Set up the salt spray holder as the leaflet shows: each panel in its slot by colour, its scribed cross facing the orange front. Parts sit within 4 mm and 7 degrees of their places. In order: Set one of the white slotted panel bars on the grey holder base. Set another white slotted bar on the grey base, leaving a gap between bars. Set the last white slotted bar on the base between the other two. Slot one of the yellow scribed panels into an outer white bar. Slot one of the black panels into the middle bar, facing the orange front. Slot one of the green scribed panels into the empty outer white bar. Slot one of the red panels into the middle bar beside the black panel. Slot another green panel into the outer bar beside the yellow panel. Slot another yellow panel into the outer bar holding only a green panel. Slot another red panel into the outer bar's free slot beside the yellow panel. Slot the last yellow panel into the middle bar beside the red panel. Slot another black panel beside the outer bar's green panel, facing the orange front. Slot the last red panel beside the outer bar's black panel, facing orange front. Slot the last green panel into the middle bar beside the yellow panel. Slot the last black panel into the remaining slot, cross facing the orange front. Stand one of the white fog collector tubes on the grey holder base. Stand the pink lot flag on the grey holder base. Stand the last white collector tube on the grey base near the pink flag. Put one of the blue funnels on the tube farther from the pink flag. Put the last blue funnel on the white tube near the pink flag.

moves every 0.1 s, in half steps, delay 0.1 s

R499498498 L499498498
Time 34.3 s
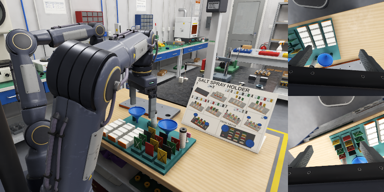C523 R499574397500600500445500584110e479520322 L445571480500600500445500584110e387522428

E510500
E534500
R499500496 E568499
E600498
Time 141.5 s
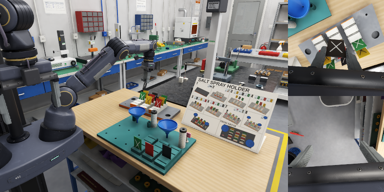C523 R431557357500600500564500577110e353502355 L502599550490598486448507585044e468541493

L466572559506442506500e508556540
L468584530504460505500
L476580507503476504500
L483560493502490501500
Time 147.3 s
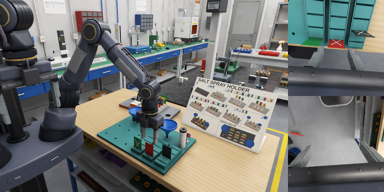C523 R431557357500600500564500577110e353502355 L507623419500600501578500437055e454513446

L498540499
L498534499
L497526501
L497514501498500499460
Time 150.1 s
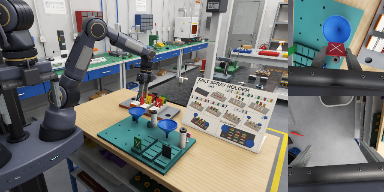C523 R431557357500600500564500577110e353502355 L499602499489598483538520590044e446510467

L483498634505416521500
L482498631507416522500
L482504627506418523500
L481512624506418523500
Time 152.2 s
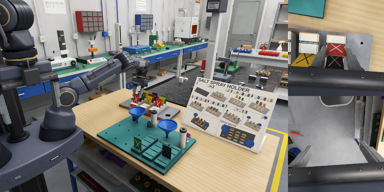C523 R431557357500600500564500577110e353502355 L488628550480594471418500558044e474553495

hold
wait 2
L498500499500500500511
hold
hold
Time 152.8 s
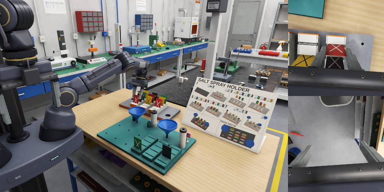C523 R431557357500600500564500577110e353502355 L487629550480594472419500558044e474553495

hold
hold
hold
L500484504
L503460511
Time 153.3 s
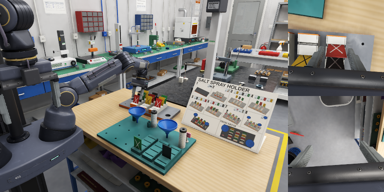C523 R431557357500600500564500577110e353502355 L487629550480594472419500558055e474553495

L509434500
L515414476502500496500
L517418439506500494500
L512438402508502493500e495408400
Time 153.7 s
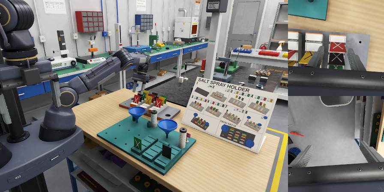C523 R431556358500600500564500577110e353502355 L490617549480594472419500558055e472548493

L507464377507502495500
L503480372507502495500
L499488370508502493500
L498494372508502493500
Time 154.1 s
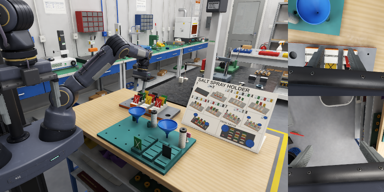C523 R431557357499600500564500577110e353502355 L493608526485596478419501559055e468528472

L499498368507502495500e433432423
L499498370509502496500e433444434
L501498367508502493500e427450442
L500498368508502493500e432462450
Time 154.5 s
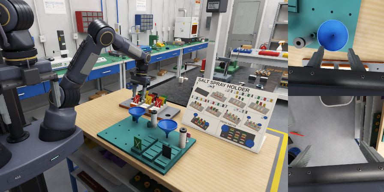C523 R431557357499600500564500577110e353502355 L493608495490598486420500560055e450510453

L499500368507502495500e441472445
L500500366507504495500e448482436
L499502372507502495500e457492429
L498504376507502495500e463498425
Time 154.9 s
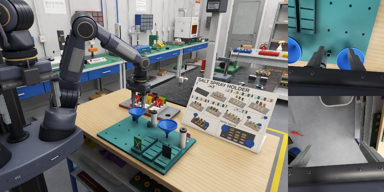C523 R431557357499600500564500577110e353502355 L493608468494599492421500562055e438506440

L499510379506502494500e468504424
L500516382506502494500
L500528395506502494500
L499540409506502494500
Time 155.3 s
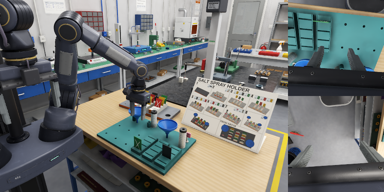C523 R431557357500600500564500577110e353502355 L494611446497600497422500562055e434507427

L499546431505502496500
L498546458
L500534484
L499514497
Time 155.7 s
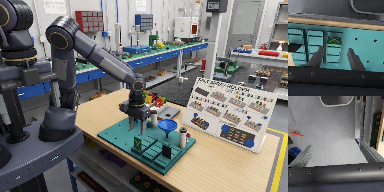C523 R431557357500600500564500577110e353502355 L494621430500600501422500563055e435513416

hold
hold
hold
L498516499
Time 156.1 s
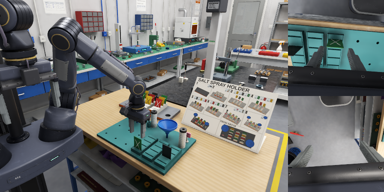C523 R431557357500600500564500577110e353502355 L494622430500600500422500563055e435513416

L498534499
L500540500
L500534500
L497524501
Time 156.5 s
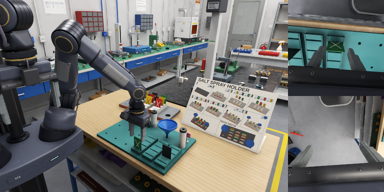C523 R431557357500600500564500577110e353502355 L494628430500600500423500563055e439515415

L497514501500500500460
L497506501500500500460
L500500500500500500460
L499498502500500500460
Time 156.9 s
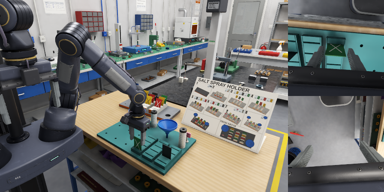C523 R431557357500600500564500577110e353502355 L494632430500600500422500563044e442516414

L497498501500500500490
L497498501500500500490
L497494501501500498490
L499478502
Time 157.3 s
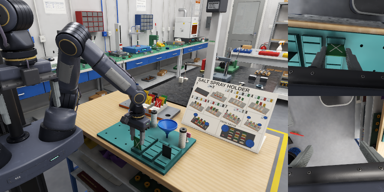C523 R431557357500600500564500577110e353502355 L494631430500600500422499563044e442516414

L499456502498500499500
L499430511e463476514
L500412525499500502500
L505406555496500503500
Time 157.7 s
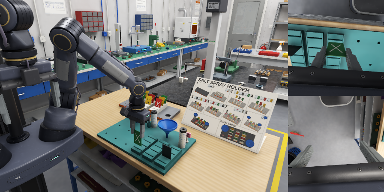C523 R431557357500600500564500577110e353502355 L494618432500600499423500563044e434511418

L510414587495498504500
L514434614492498507500
L515454628492498507500
L516474631492498507500
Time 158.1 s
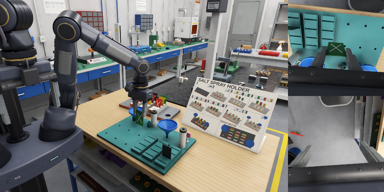C523 R431557357500600500564500577110e353502355 L497604454496600494422501562044e435506434

L515484633492496507500
L513492632492498507500e563520561
L513494632493498505500e570532551
L516496636493498505500e579542552
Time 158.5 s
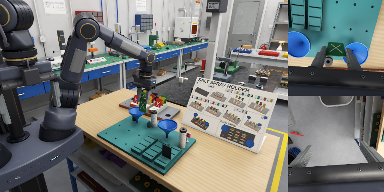C523 R431557357500600500564500577110e353502355 L500602478491599488421501561044e444508445

L515498633492496507500e583552556
L514500635492496507500e586566564
L510502633493496505500e578574574
L510506630493498505500
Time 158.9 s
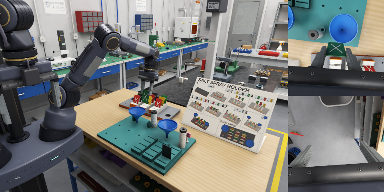C523 R431557357500600500564500577110e353502355 L504602506487597481420500560044e462519457

L509512627493498505500
L507526617493496505500
L501538607493496505500
L494560583493498505500
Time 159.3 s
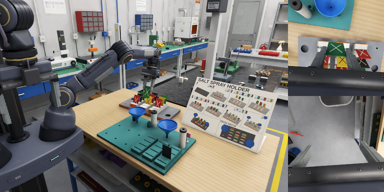C523 R431557357500600500564500577110e353502355 L506607534482595474419500558044e475543483

L490574556
L488570526499498502500
L489552503
L491528495
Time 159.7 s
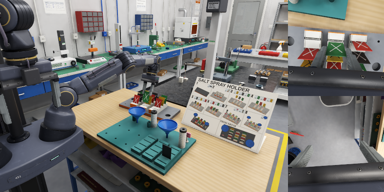C523 R431557357500600500564500577110e353502355 L505620541480594472418500557044e476552491

L495508497
hold
hold
L497504496
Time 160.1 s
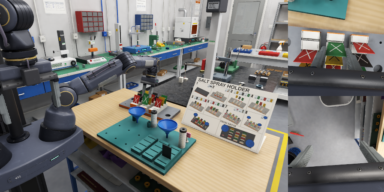C523 R431557357500600500564500577110e353502355 L504623541480594472418500557044e476553491

L497510494
L493516492
L491518491e508506489
L493520492
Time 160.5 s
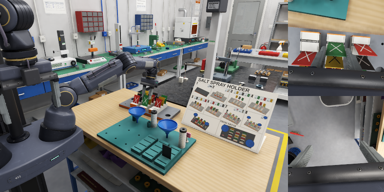C523 R431557357499600500564500577110e353502355 L504625540480594472418500557044e477553490

L493518492
L493512496
hold
hold
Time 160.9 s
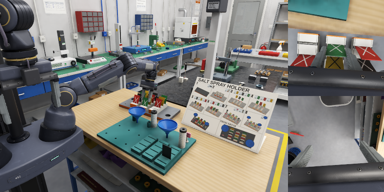C523 R431557357499600500564500577110e353502355 L503629539481594472418500557044e478554488

hold
L498498499500502500511
hold
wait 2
L500484504
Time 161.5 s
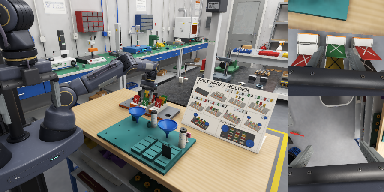C523 R431557357500600500564500577110e353502355 L503629538480594472419500558055e478554488

L505460512
L513434500498512495500
L520418472495532488500
L524422434490558481500
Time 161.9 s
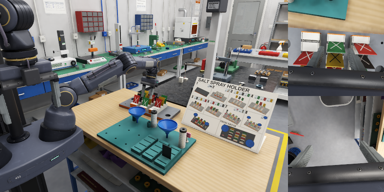C523 R431556358499600500564500577110e353502355 L506620539481594473422502563055e476549487

L524448400488576475500
L522472378487588473500e484422412
L518486373488590475500
L516492370488592475500
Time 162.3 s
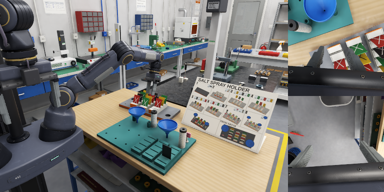C523 R431557357499600500564500577110e353502355 L510611521483595475461517591055e474537475

L516496370488590475500
L517498368488590475500
L517498368489590478500
L516498365489592478500e470466463
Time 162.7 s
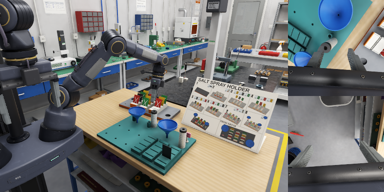C523 R431557357499600500564500577110e353502355 L515610490484596478537526589055e464521461

L516498365489592478500
L517498368491592479500
L517498368491594479500
L517500368491592479500
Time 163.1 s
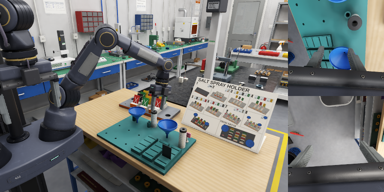C523 R431557357499600500564500577110e353502355 L519610462486597482588521543055e459517455

L516500370492590482500
L516504370492590482500
L515512374493586483500e516514458
L513522387492578485500e520520454
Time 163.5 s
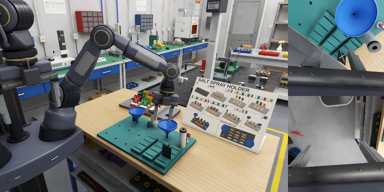C523 R431557357499600500564500577110e353502355 L522611438487598485599511487055e460517450

L511530408495564488500e524524460
L506536433496548491500
L503540461497528494500
L500532484499512497500
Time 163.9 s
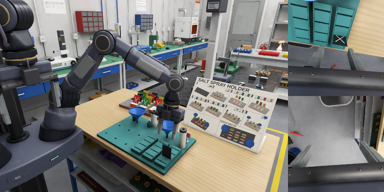C523 R431557357500600500564500577110e353502355 L525618416489599487579501439055e465523442

L497516496
hold
hold
hold
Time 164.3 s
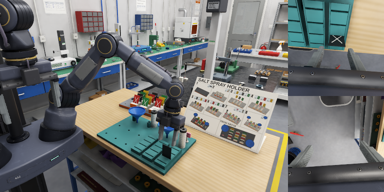C523 R431557357500600500564500577110e353502355 L525621415489599487578500437055e466524441

L500516500
L500534500
L498542499
L496536498
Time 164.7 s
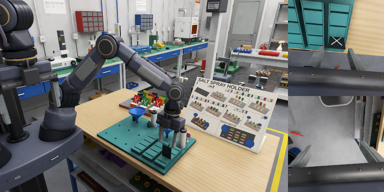C523 R431557357500600500564500577110e353502355 L526626415489599487578500437055e468526440

L496526500
L497514501498500499460
L497504501498500499460
L497500501500500500460
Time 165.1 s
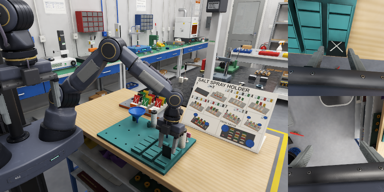C523 R431557357500600500564500577110e353502355 L526631415489599487578500437055e470528440

L498498499500500500460
L498498499500500500490
L498498499500500500490
L497496501500500500490
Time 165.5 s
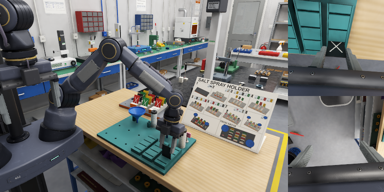C523 R431557357500600500564500577110e353502355 L526632415489598487578500437044e470528440

L497478501
L497456501
L498432504500496500500
L496416512502490501500
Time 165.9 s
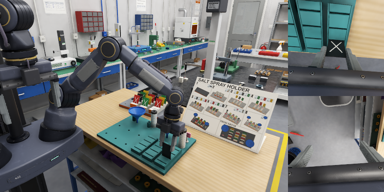C523 R431557357499600500564500577110e353502355 L526627415489598486578500437044e469526441

L497404535504476502500
L498398558506458506500e463464523
L497414585506438510500e469472524
L497438603508422511500
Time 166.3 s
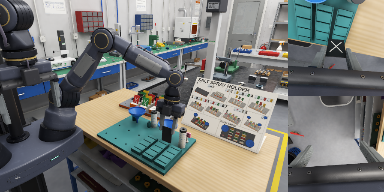C523 R431557357499600500564500577110e353502355 L526609422490599487588503452044e461519445

L497462614509414512500
L496480616509414512500
L496492616509414512500
L497496614509414512500
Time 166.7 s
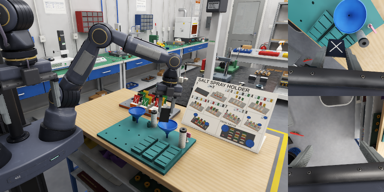C523 R431557357499600500564500577110e353502355 L526599448489598486598513518044e458516453

L498498617509412512500
L497498619509412512500
L497498619509412512500e526524514
L496498616509414512500e531528514
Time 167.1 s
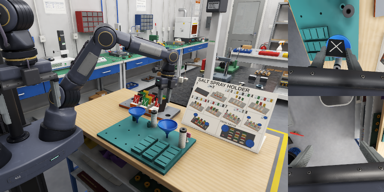C523 R431557357500600500564500577110e353502355 L526599473489598486566518573044e462519457

L496498616509412512500e536534522
L496498616510414510500e538540532
L498498617510414510500e538548539
L496500616509412512500e540554549
